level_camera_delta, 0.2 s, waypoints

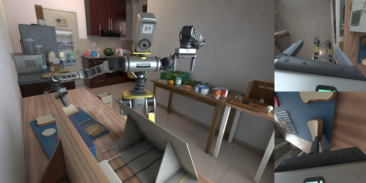R -503 455 942, 45 85 -28, -72 53 45, 9. L 280 149 856, 0 100 0, -97 0 -25, 110. Base. Camera 517, 1 33 94, 100 -3 0

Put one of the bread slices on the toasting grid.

R500500500500500500499
